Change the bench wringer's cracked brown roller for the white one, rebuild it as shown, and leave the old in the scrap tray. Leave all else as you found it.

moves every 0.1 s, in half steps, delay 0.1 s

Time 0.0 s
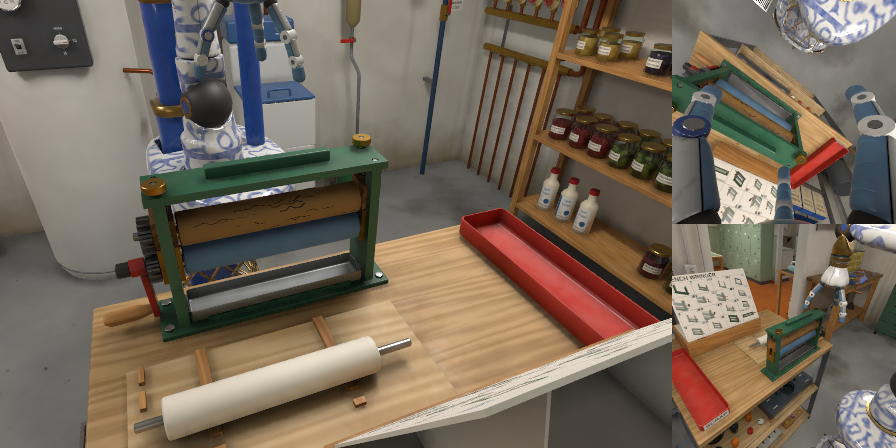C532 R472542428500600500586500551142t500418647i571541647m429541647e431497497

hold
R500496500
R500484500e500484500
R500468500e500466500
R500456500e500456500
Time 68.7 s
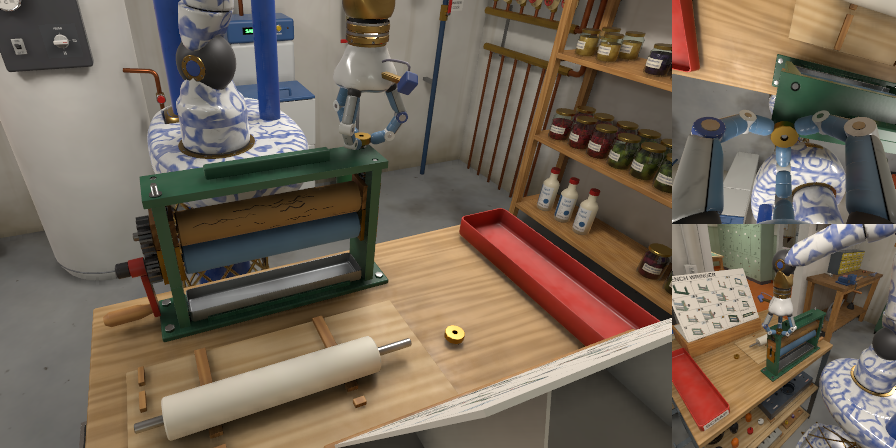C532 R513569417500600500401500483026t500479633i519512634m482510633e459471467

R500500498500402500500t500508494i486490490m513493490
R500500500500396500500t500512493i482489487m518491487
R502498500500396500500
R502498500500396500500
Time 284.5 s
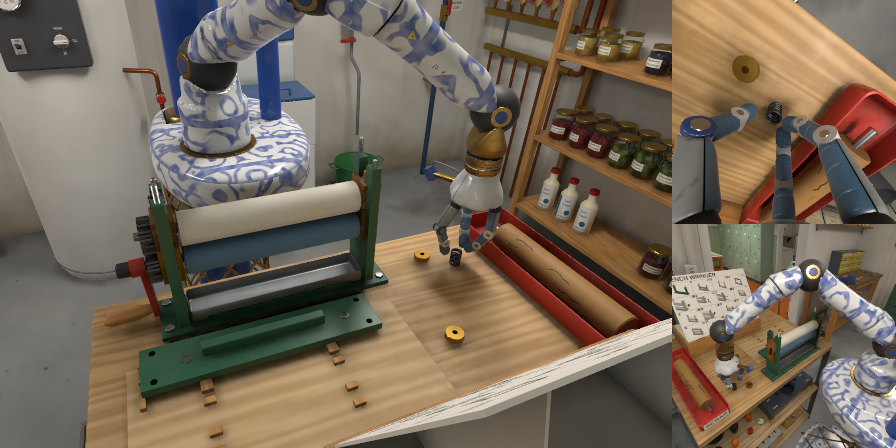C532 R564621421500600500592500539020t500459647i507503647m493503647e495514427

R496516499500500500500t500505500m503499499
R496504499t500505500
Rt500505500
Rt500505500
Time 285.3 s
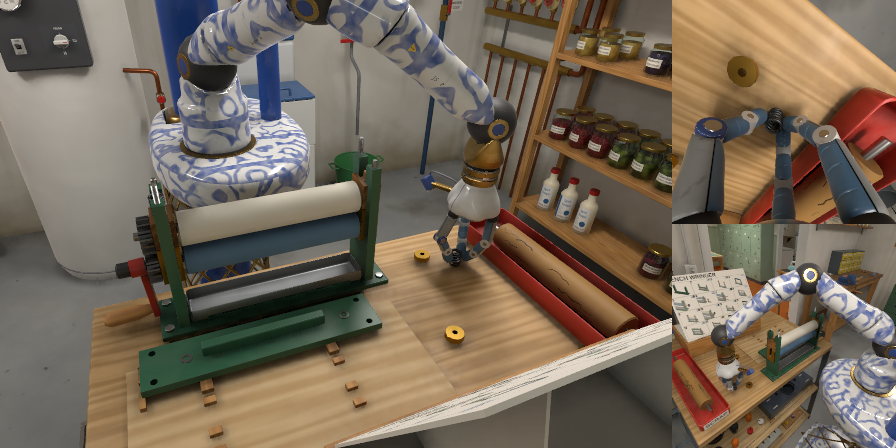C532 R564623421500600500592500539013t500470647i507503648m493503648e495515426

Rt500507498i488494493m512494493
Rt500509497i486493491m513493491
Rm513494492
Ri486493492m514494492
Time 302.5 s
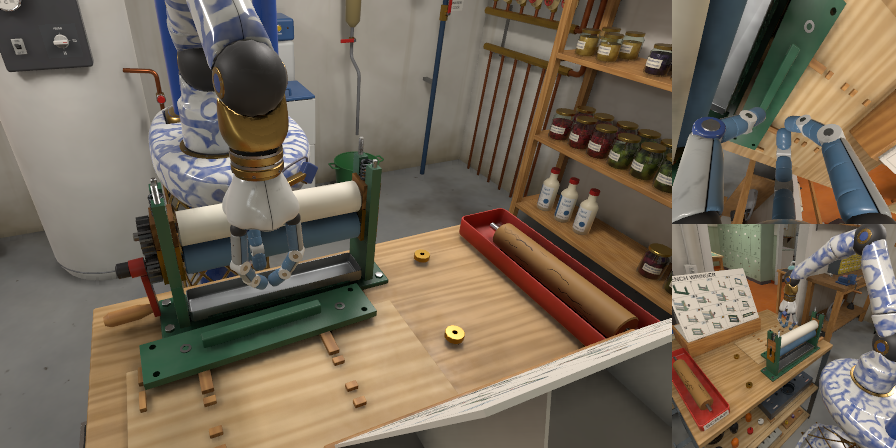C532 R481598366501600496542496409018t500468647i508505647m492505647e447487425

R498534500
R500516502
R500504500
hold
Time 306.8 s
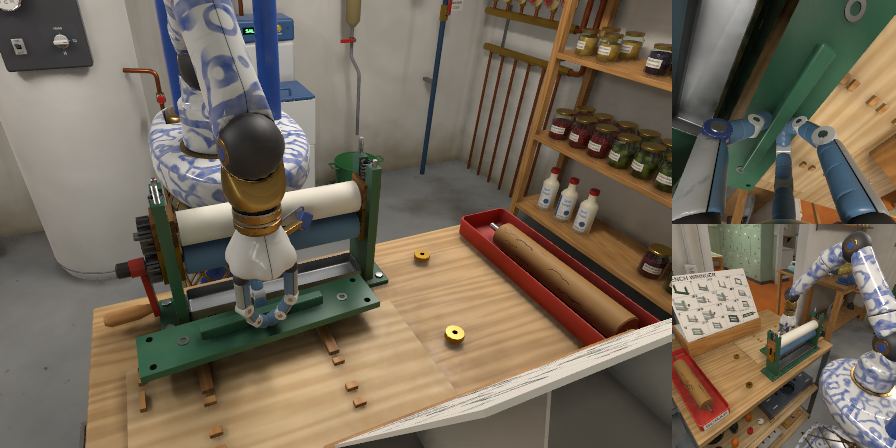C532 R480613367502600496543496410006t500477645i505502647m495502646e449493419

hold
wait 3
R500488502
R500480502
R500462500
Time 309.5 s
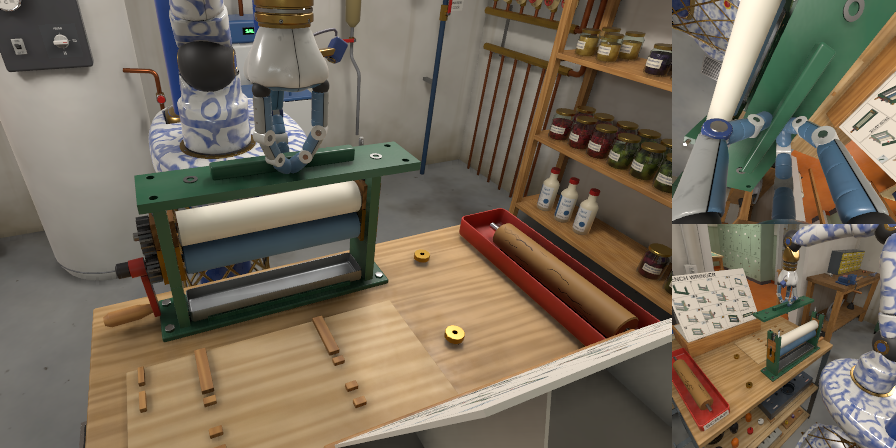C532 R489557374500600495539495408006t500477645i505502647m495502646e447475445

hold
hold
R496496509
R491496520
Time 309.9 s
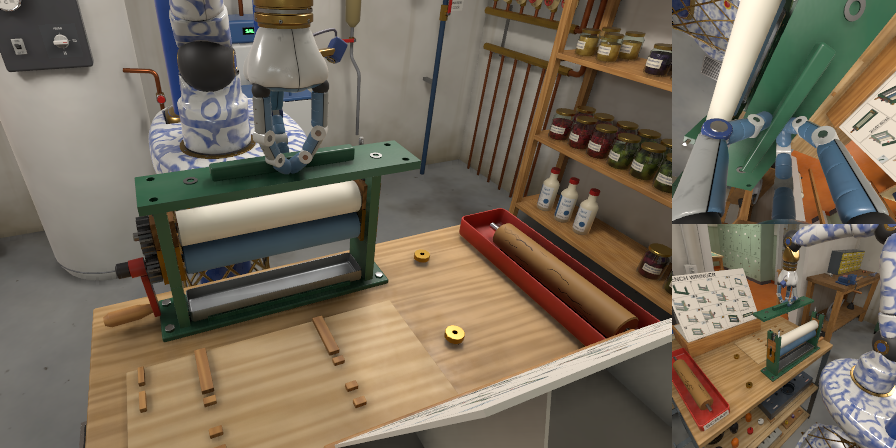C532 R489557374500600495539495408006t500477645i505502647m495502646e447475445

R485496535
R482496549
R477498560
R475498560500500500500
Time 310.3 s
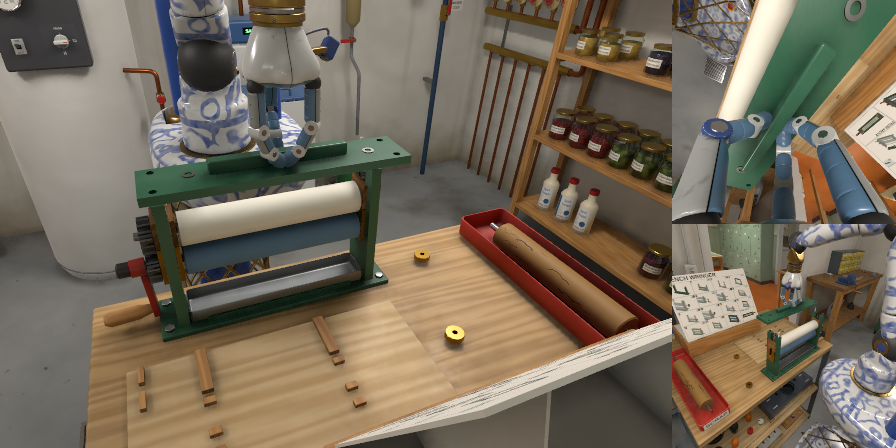C532 R486558381500600494539495408006t500477645i505502647m495502646e445473452

R479496551
R485496537
R490496524
R495494513
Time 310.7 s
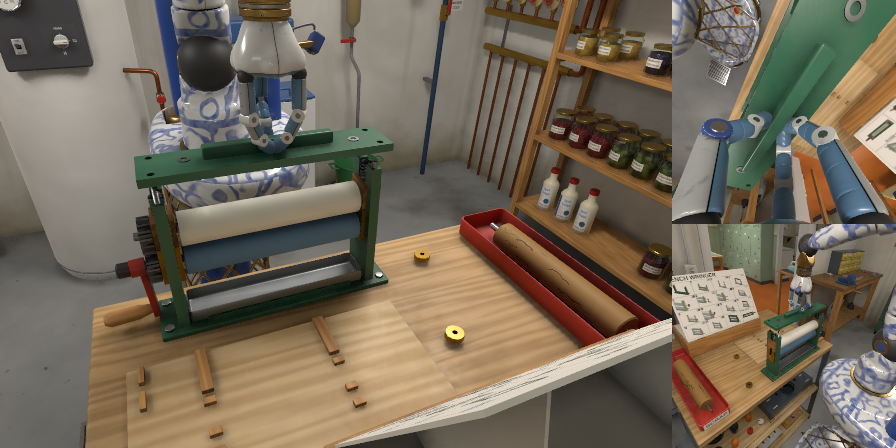C532 R482558392500600494539494408006t500477645i505502647m495502646e444470464

hold
hold
hold
hold
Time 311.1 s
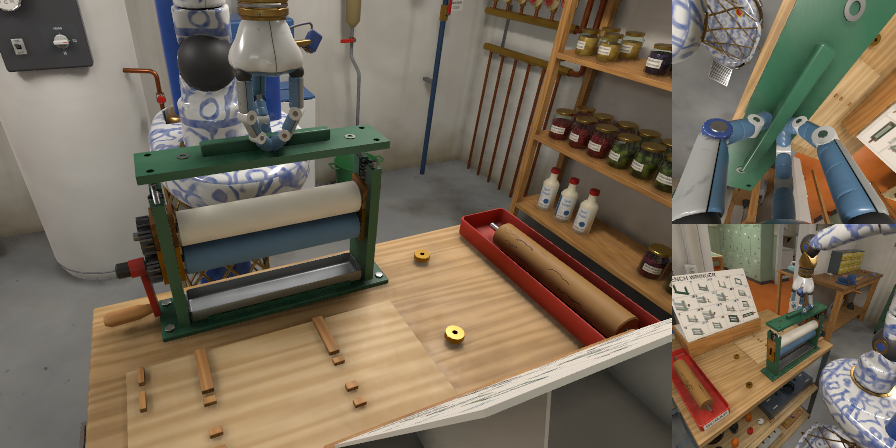C532 R481558393500600494539495408006t500477645i505502647m495502646e444470465

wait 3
R500496502
R500498502
R500500500500502498500
R500504500
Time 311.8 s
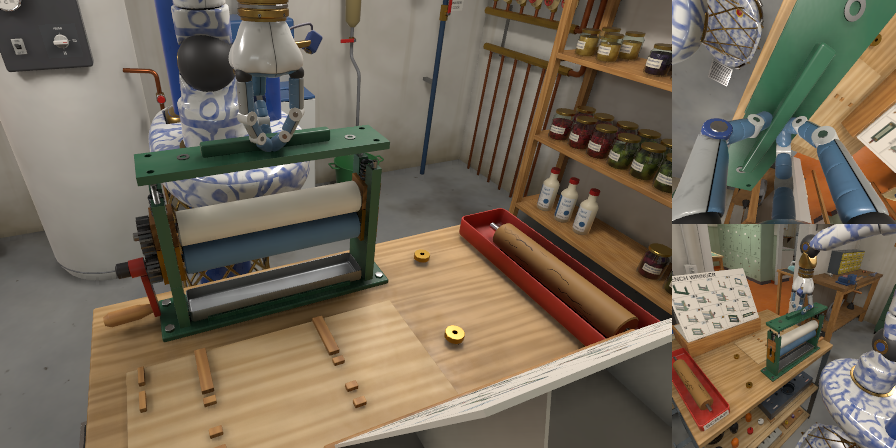C532 R481559394500600494539495408006t500477645i505502647m495502646e444470465

R500506500500500500500
R500506502
R500502502
R500500502
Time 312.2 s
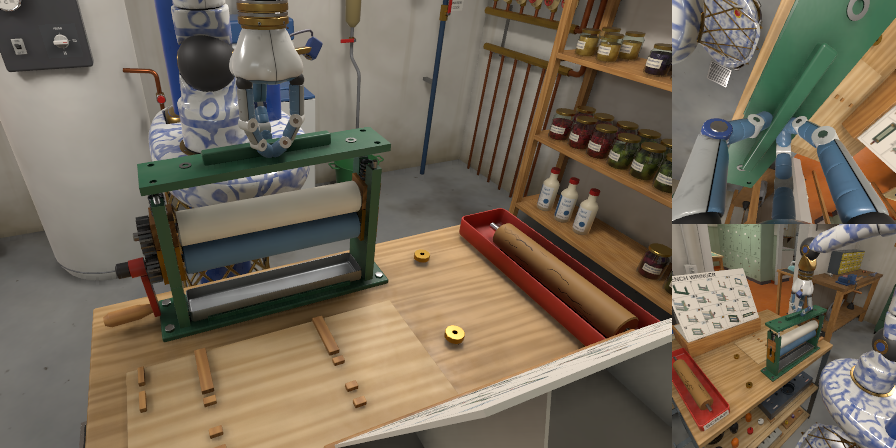C532 R481561393501600494539494408006t500477645i505502646m495502646e444470464

hold
R500496500
hold
hold
R500492502
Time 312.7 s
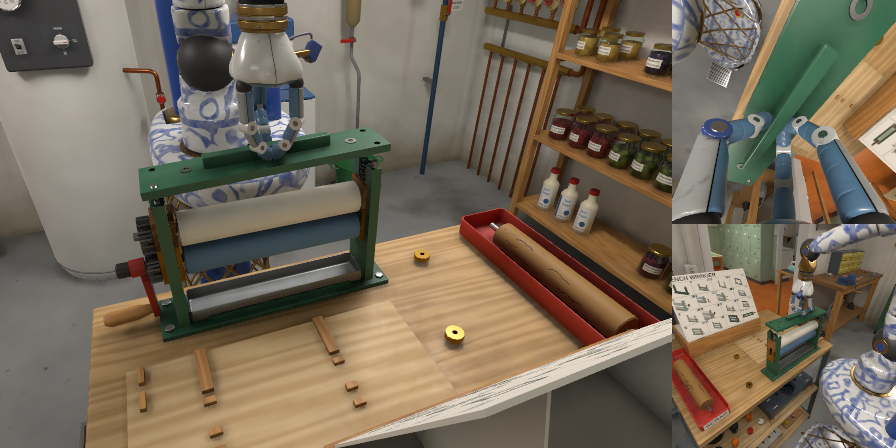C532 R481561393501600494539494408006t500477645i505502646m495502646e444470464

hold
R498494501
R498496501
hold
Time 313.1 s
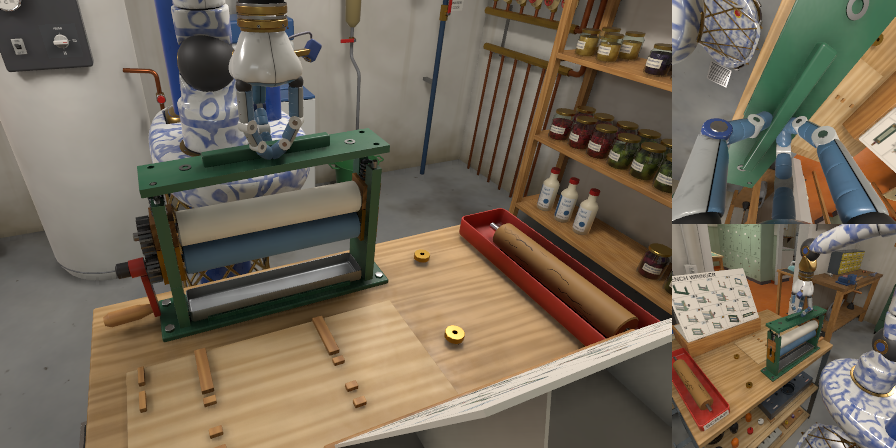C532 R481561394501600494539494408006t500477645i505502647m495502646e444470464

hold
R500498500
R500502500
R500508502
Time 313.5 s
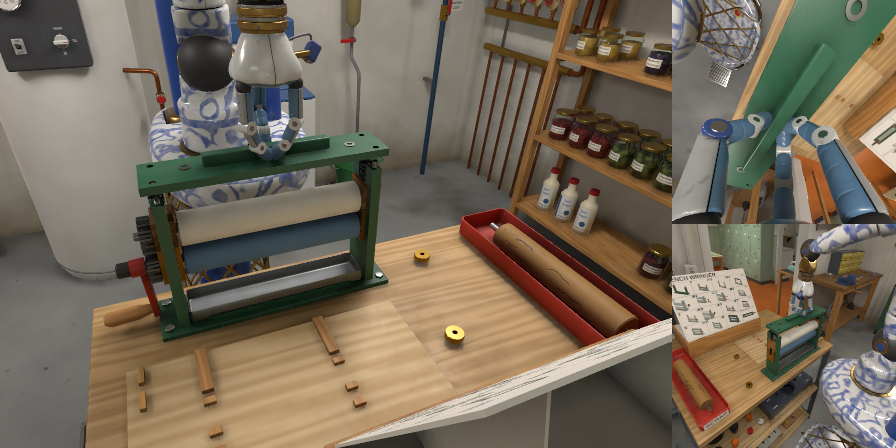C532 R481562393501600494539494408006t500477645i505502647m495502646e444470464

R500512502
R500514502500498500500
R498512500
R498506500
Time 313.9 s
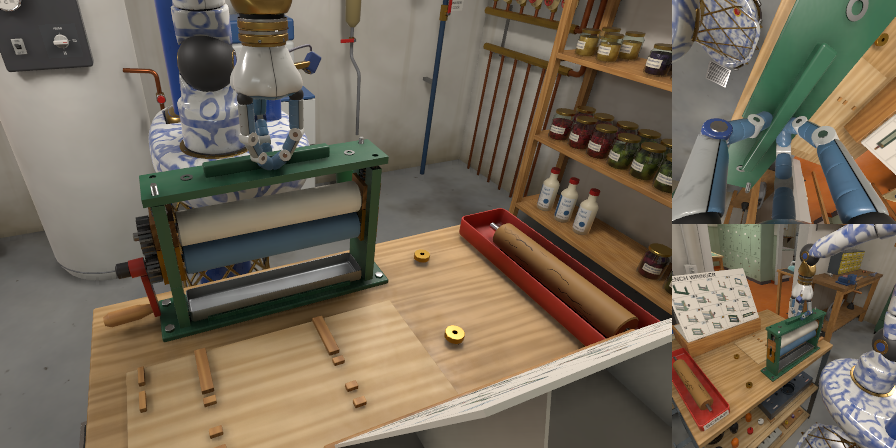C532 R481566394501600494540494408006t500477645i505502647m495502646e444470463

hold
R500498502
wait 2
R498504500t500499497i487492489m514492489
Rt500479499i504502500m496503500
R498502501t500480498i504503500
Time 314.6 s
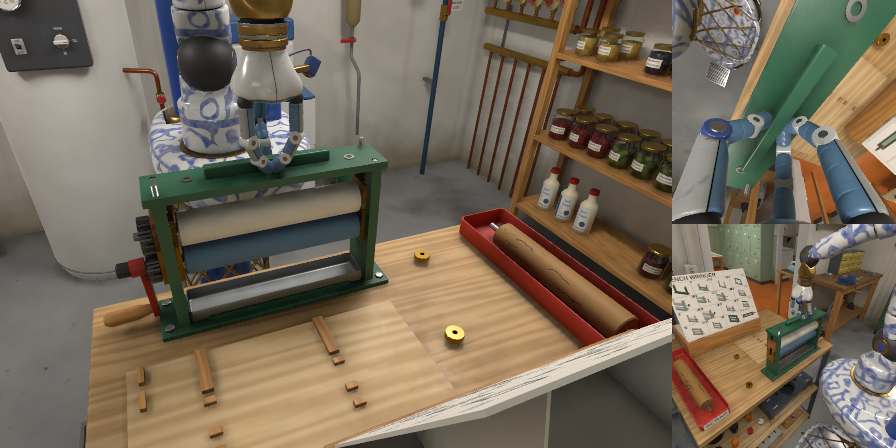C532 R481567393501600494540494408008t500474644i505501646m495501646e444470462

Rt500476499
Rt500479499i502502501
Rt500498502i503502502
Rt500510502i504502502m498501501
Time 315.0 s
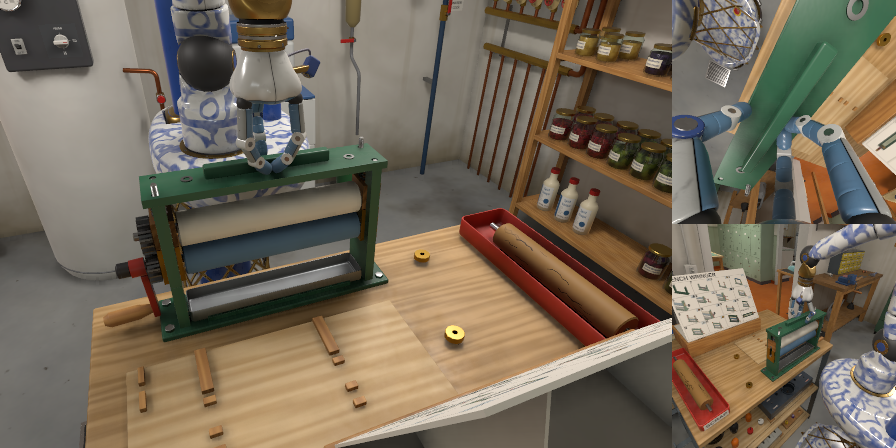C532 R481567394501600494540494408032t500446643i507505646m492505646e444470462

Rt500514502i505503503m498501502
Ri506503503m497500502
Rt500510500i507502504
Rt500515498
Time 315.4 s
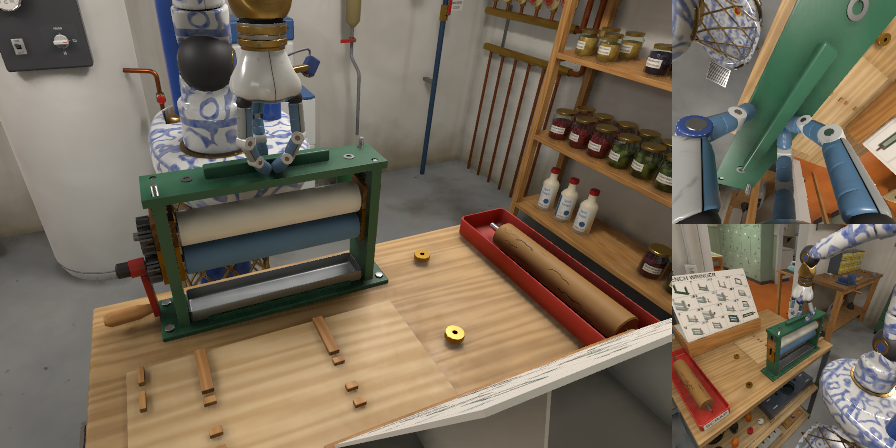C532 R481566394501600494540494408026t500457646i509506647m491505647e444470462

hold
Rt500505498i500498499m501499499
R501498494t500506497i500496498m502497498
R499486494t500509496i500495497m502496497
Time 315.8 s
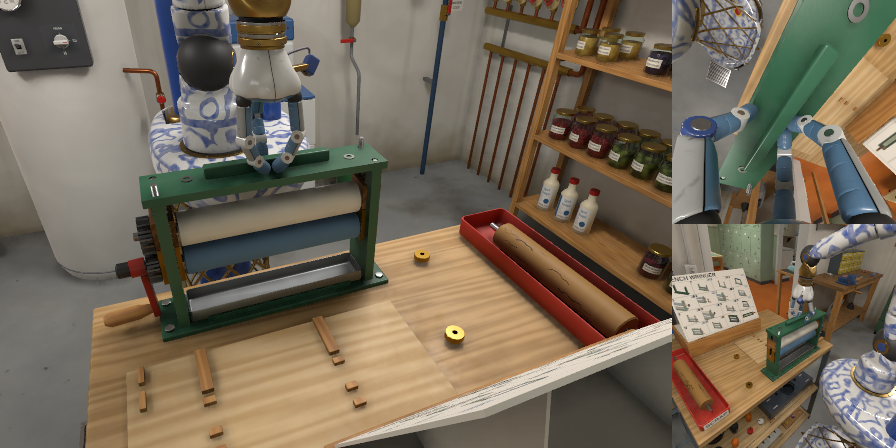C532 R481566394501600494540494408026t500458646i509506647m491506647e444470462

R487460493t500511496i499495497m502496496
R477444494t500500501m500499499
R479450495t500495503i500500501m499502502
R486468497t500493503i500503502
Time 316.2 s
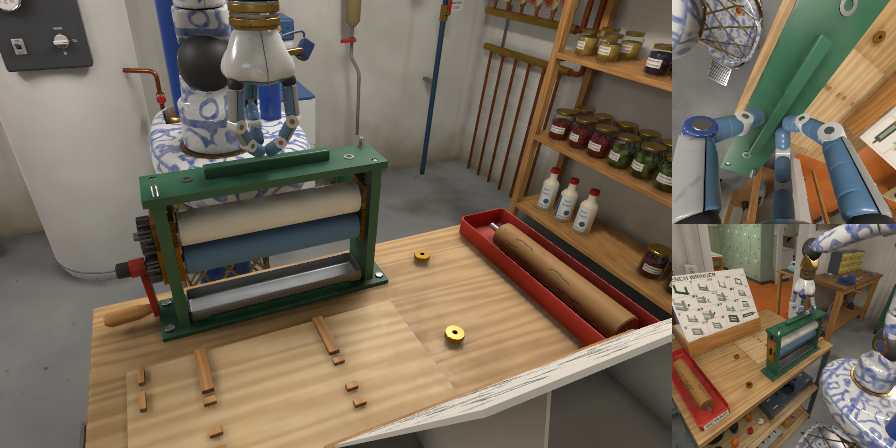C532 R477558392501600494540494408018t500466644i508501644m493503645e444469466

R492484498t500495502
R496494499i500502501
hold
hold
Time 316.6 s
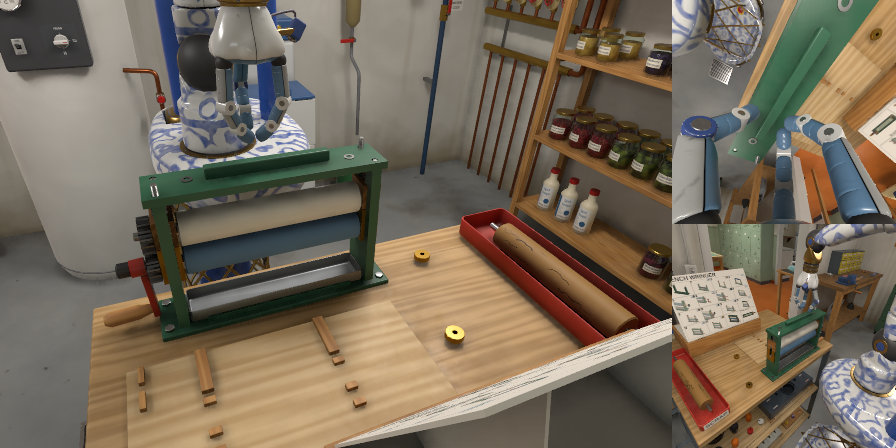C532 R476554392501600494540494408024t500459646i509504647m492505647e443469467

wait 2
Rt500497501i503502501m497502501
Rt500488503i518511506m482511506
Rt500476503i533519507m459523506
Rt500467500i544526502m453527502
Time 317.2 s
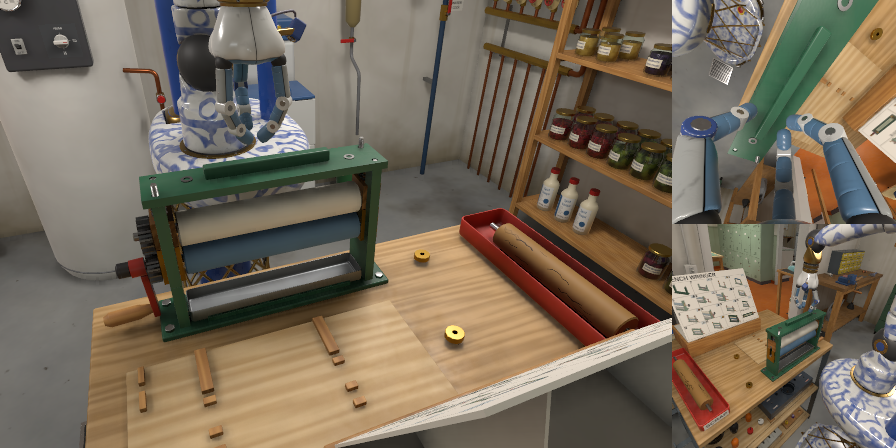C532 R476555392501600494540494408045t500451649i519511651m482511651e443469467

Rt500472498i543525496m460523496
Rt500485498i532519493m472516493
Rt500494498
Rt500497499
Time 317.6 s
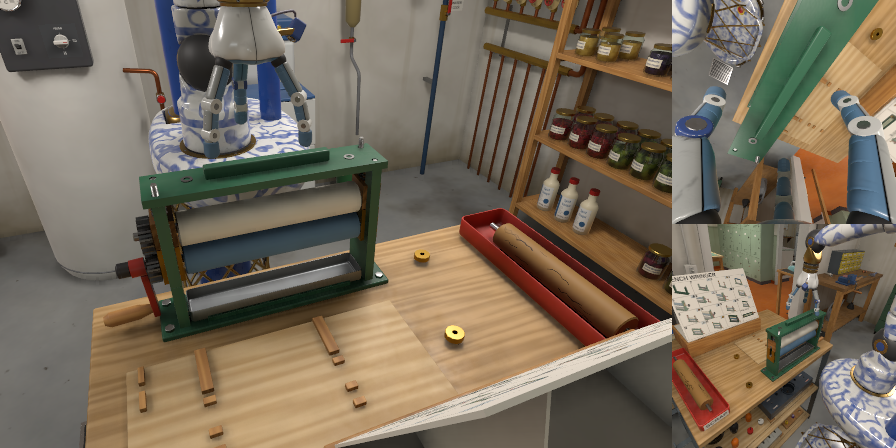C532 R476555392501600494540494408134t500420648i563536650m437536650e443469467

Rt500497499
Rt500510499i497498499m503498499
R500500500500502500500t500513500i491495500m509495500
R496500499500504500500t500512499i491494499m509495499
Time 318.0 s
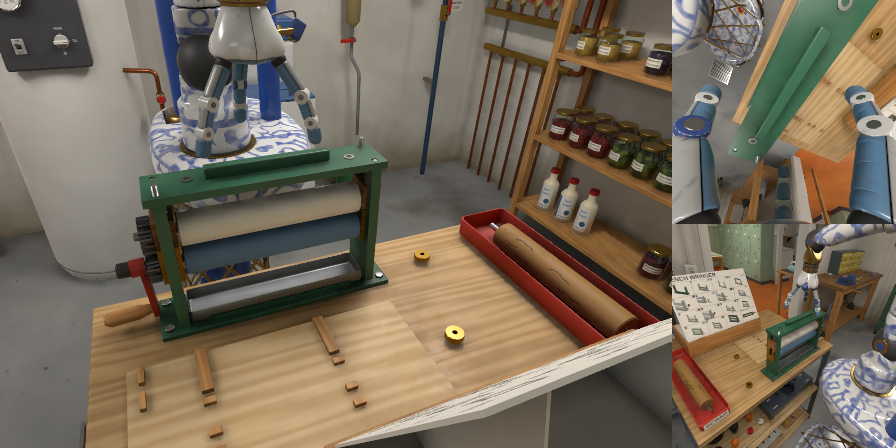C532 R476555392501600494539494408139t500424647i568539647m432539647e443469467

R494500499500506500500t500508499i491495499m509495499
R492500498500508500500t500506500i491495500m509495500
R488500497500508498500t500505500i490494500m510494500
R486500497502510499500t500505500i489494500m511494500
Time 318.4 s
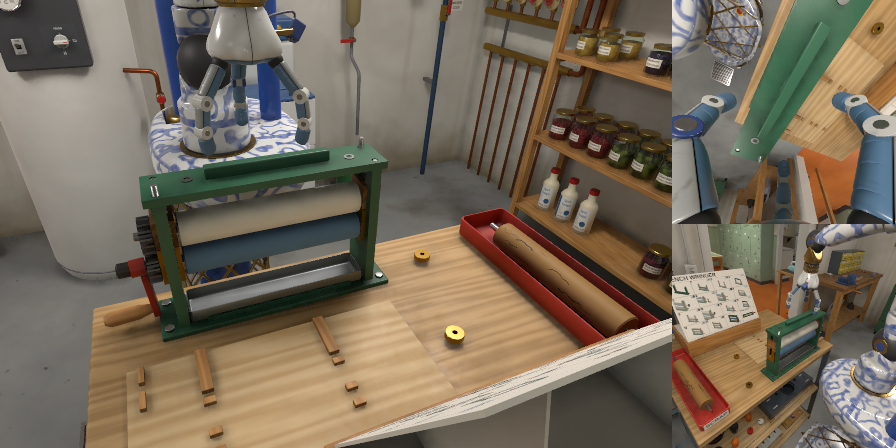C532 R475555392501600494535494406112t500435647i555532647m445532647e443469467

R484500496502514500500t500506500i490494500m510494500
R483502494500516500500t500507500i490494500m510494500
R481502495500516500500t500508500i490494498m510494498
R479500495502518500500t500508500i490494494m510494494
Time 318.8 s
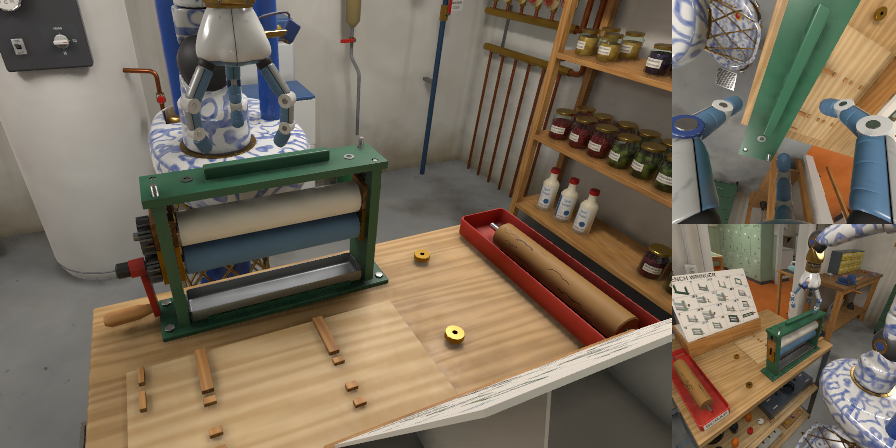C532 R471555390501600495525495403088t500443647i543525647m457525647e443469467

R479500495502518499500t500509500i490494490m510494490
R481500493502518499500t500508500i489494488m511494488
R481500495500516500500t500511495i490494492m511494492
R481500493500516500500t500512491i490494496m510495496
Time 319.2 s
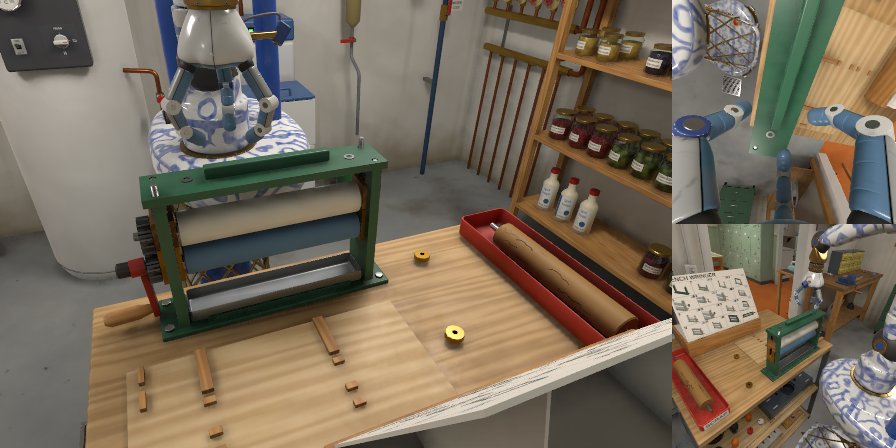C532 R467555389501600496513496401062t500452647i530517637m470517637e442469466

R479500495502518500500t500512488i491495499m509495499
R479502495502518500500t500512491i495497500m505497500
R481502493500518500500t500509495i496498500m504497500
R481500493500518500500t500507498
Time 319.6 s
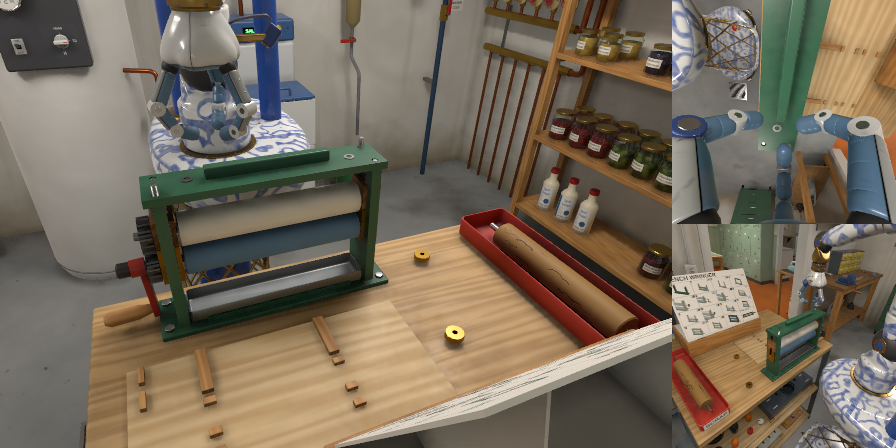C532 R463555388500600497500497400035t500468635i520511633m480512633e442469465

R481500495502518500500t500505499
R479500495502516500500t500504500
R479500495502516500500
R481502495502518500500t500505498i495497497m505497497
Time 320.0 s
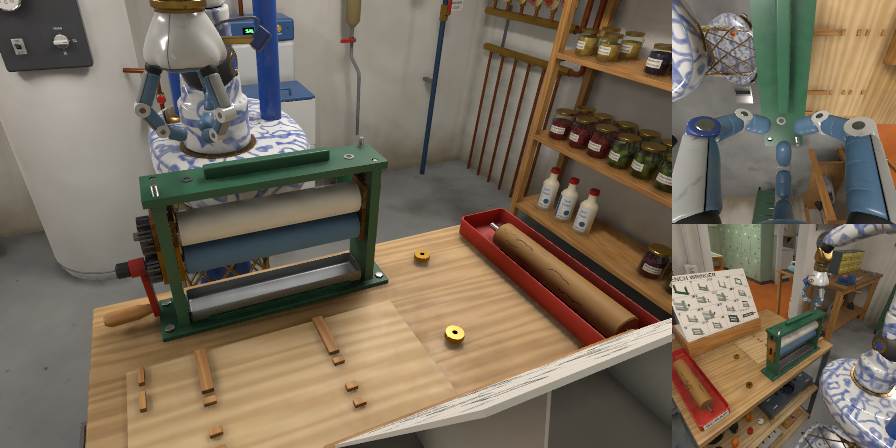C532 R458555387500600498485498401026t500477633i518510633m482510633e441470464

R481502495500518500500t500502500i499500500m500500499
R483502496500518500500t500503499i496498498m504498498
R484506496502518500500t500500501i502501501m498502501
R491512496502518500500
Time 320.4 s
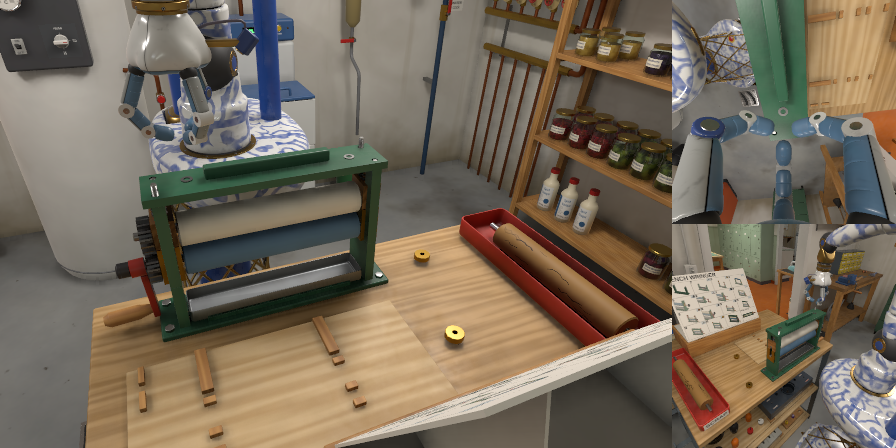C532 R454556386500600499473499404021t500480632i515509632m484509631e441470464

R497516497500516500500
R500516502500510500500
R500514502
R500510500500502500500
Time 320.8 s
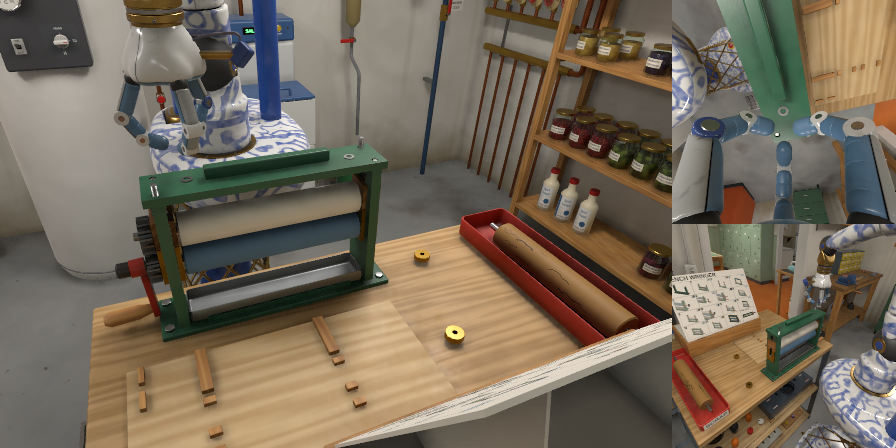C532 R453559385500600500462500407023t500480633i517510632m483510632e440470462

R500508498
R500508500
R500506500
hold
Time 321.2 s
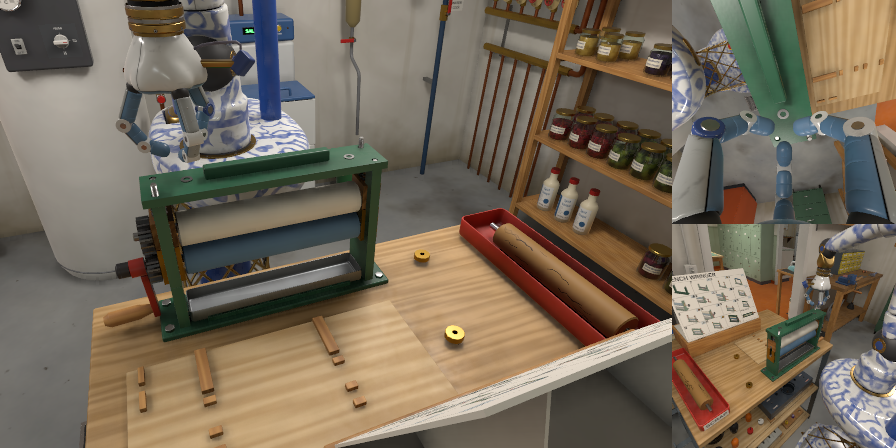C532 R453561385500600500462500408024t500480633i517510632m483510632e440470461

R500502500
hold
hold
hold
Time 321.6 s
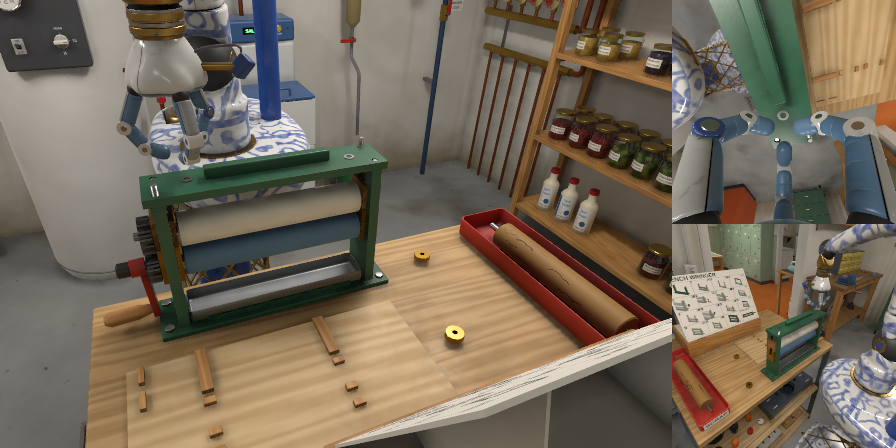C532 R453562385500600500462500408024t500480633i517510632m483510632e440470461

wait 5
R500506500
R502514500
R501524502
R501532502
R501532502
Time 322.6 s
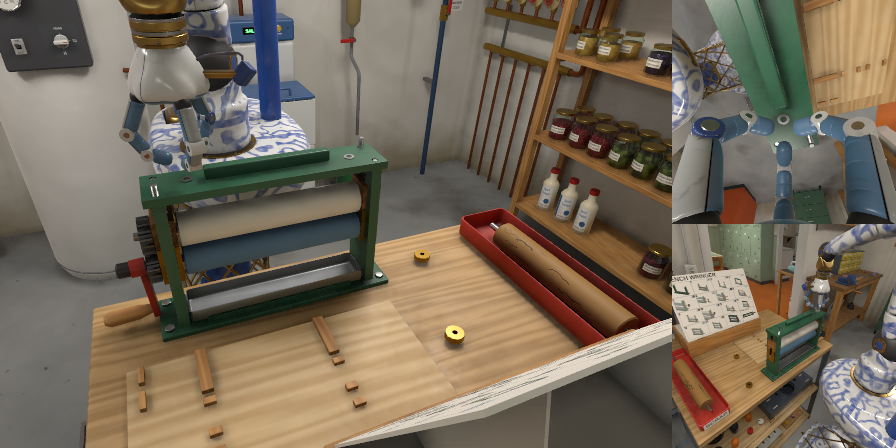C532 R453565385500600500462500408024t500480633i517510632m483510632e440470460

R500526500
R500516500
R500508500
hold
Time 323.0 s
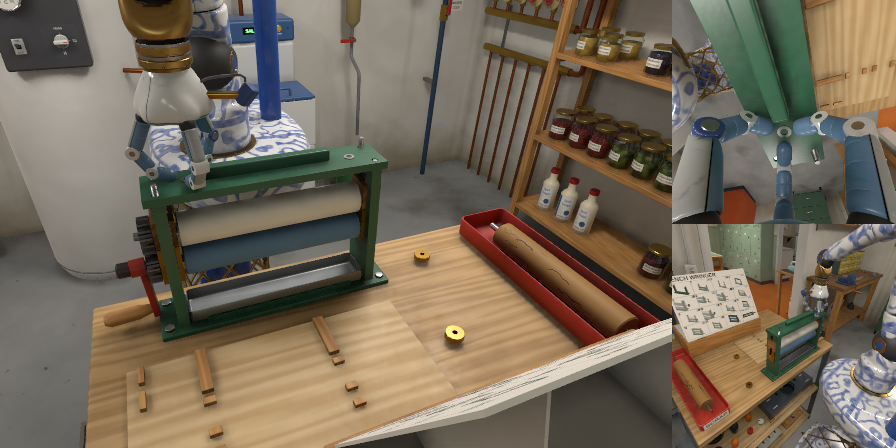C532 R454570386500600500462500408023t500480632i517510632m483510632e440471457

hold
Rt500505501i496498501m503497501
hold
Rm504498500
Rt500504500i496497500m504498500
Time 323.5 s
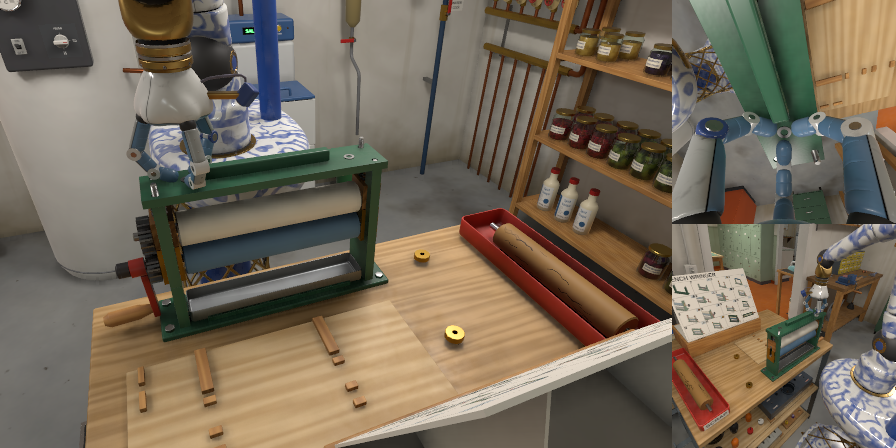C532 R454570386500600500462500408016t500485632i514508632m485508632e440471457

Ri496497500m504498500
Rt500504500i496497500m504498500
Rt500499500i500500501m500500501
Rt500501499i497499498m503499498
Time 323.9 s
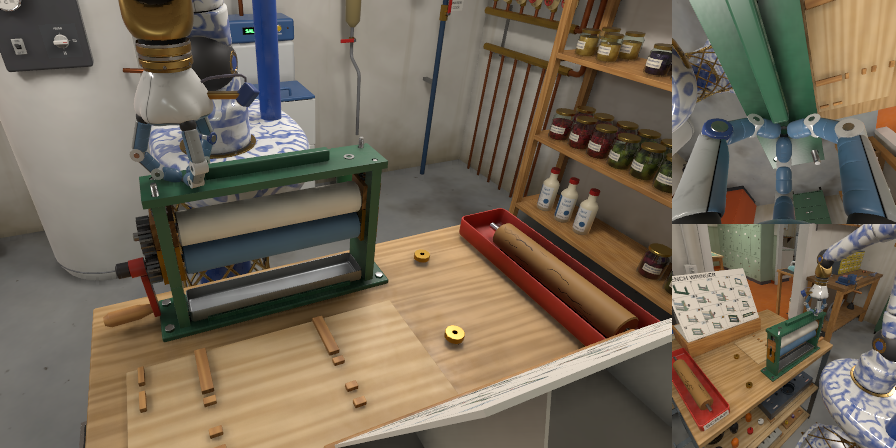C532 R454570386500600500462500408010t500487632i511506633m488507633e440471457

Rt500502498i496498497m504498497
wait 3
R498500500
R498498500
R500492500
R500486500
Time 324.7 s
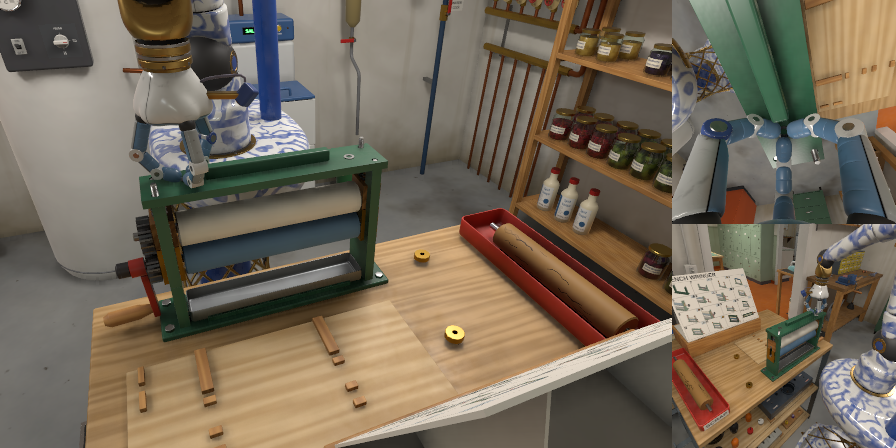C532 R453570386500600500462500408010t500487632i511506632m488507632e440471458

R500484500
R500482500
R500476500500498500500
R499472498500492500500
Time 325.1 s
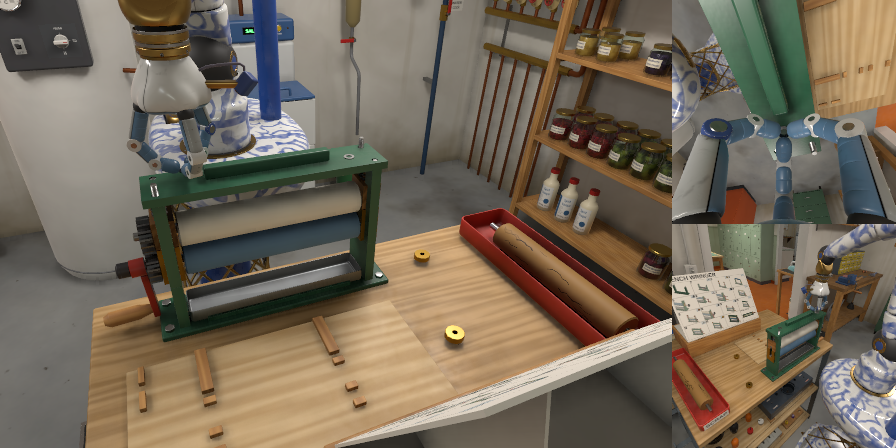C532 R454566386500600500462500407010t500487632i511506632m488507632e440470460

R491478487500468500500
R483488475502440500500
R481496469502424500500
R481500470500420500500
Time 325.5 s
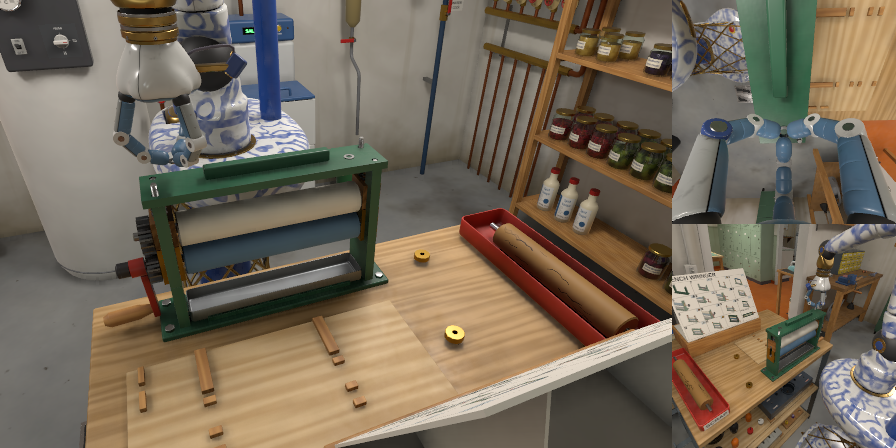C532 R451562382500600500493500400010t500487632i511506632m488507632e440471458

R480500472500424500500e483506477
R481500475500430500500
R487500478500448500500
R493498488500468502500
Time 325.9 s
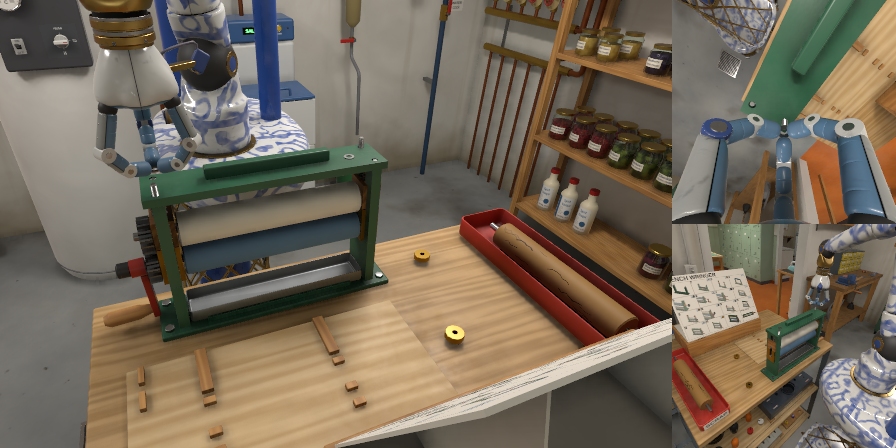C532 R447562375500600500549500413010t500487632i511506632m488507632e437472452

R497498495498486501500
R500500500498496500500
hold
R500500500
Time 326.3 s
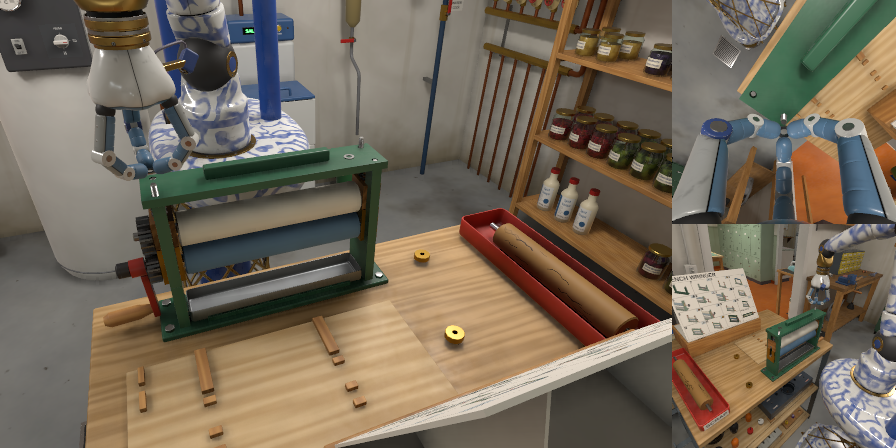C532 R447562375500600499554500416010t500487632i511506632m488507632e437473452

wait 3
R500504500
R500508500
R500514500
R500518502
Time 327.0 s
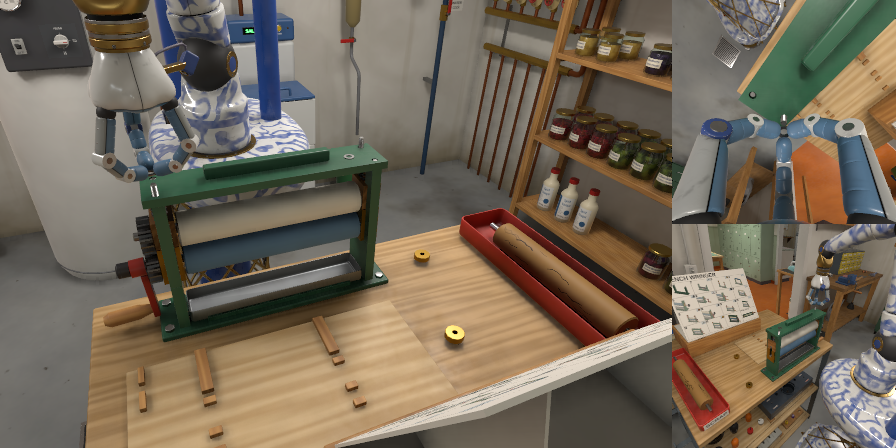C532 R447564375500600499554500416010t500487632i511506632m488507632e436473451

R500518502
R500514500
R500508500
R500504500
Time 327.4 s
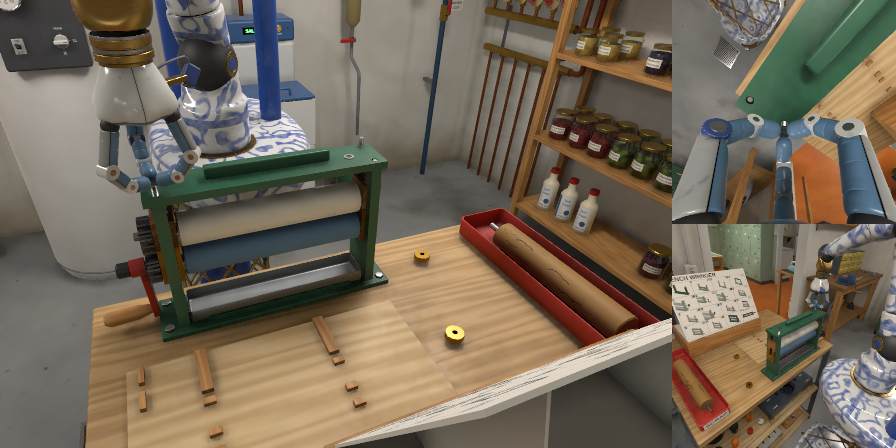C532 R447567375500600499554500416010t500487632i511506632m488507632e436473450

R500502500
hold
hold
hold
R500506500
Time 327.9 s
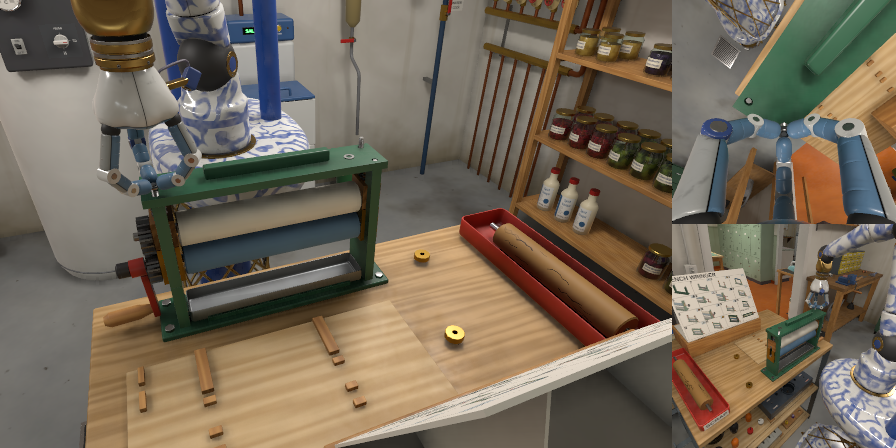C532 R447568375500600499554500416010t500487632i511506632m488507632e436473450

R500510500
R500512500
R500512500
hold
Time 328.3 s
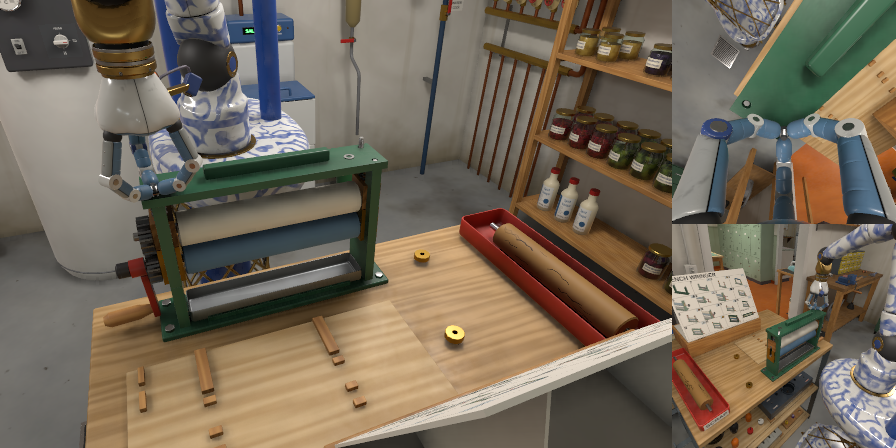C532 R447570375500600499554500416010t500487632i511506632m488507632e436473449

hold
hold
Rt500501500i498499499m502499499
Rt500499500i500499500m501500500
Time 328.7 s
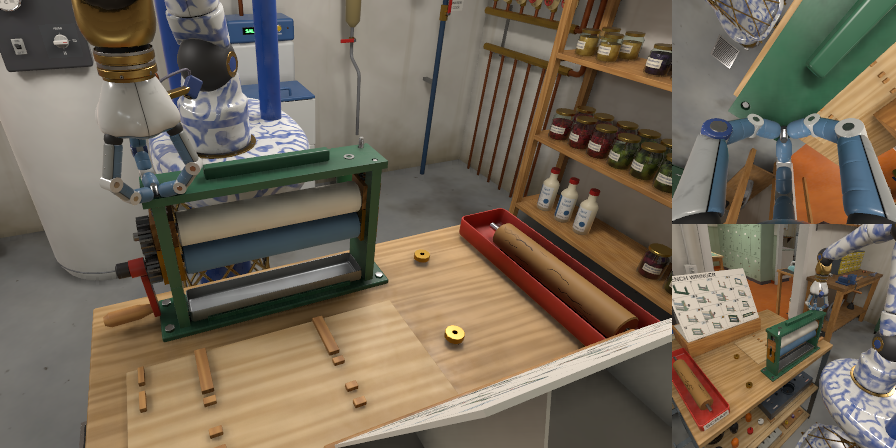C532 R447570375500600499554500416010t500487632i511506632m488507632e436473449

Ri501501500m499501500
Rt500498500i502501500m498501500
Rt500497500i503502500m497502500
Rt500494500i505503500m495503500
